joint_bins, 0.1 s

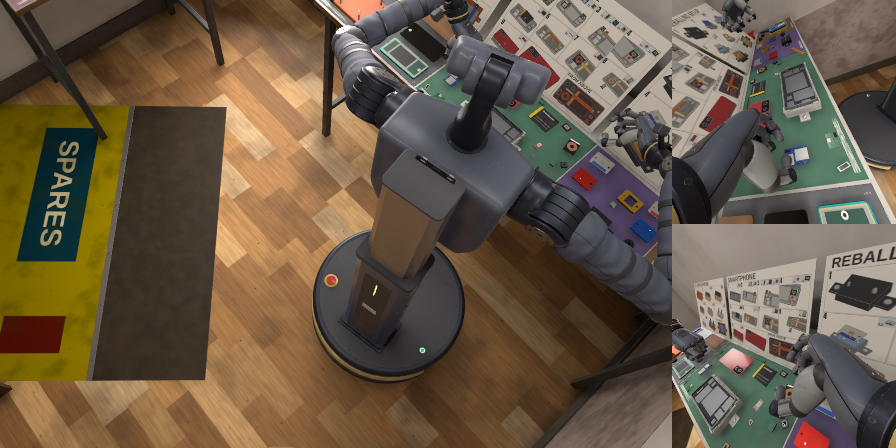R joints 15 67 -15 115 99 -46 32, 486 -219 958, -8 79 -61, 99 11 0, 26, tips 16 18 106, 16 76 108, 6 44 75, -10 40 66, -21 39 59. L joints 46 41 -39 87 95 -94 -50, 488 204 856, -24 -1 -97, -4 100 0, 12, tips 17 -28 107, 18 -66 107, 6 -44 74, -10 -40 67, -21 -39 59. Torso joints 642. Base. Camera -596 -141 2164, 33 22 -92, 62 -79 4

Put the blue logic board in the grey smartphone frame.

128 128 128 128 128 128 128 71 128 128 128 128 128 128 128 128 128 128 128 128 128 128 128 127 126 126 127 127 126 115 34 128 128 128 128 128 128 128 128 128 128 128 128 128 128 128 128 128 128 128
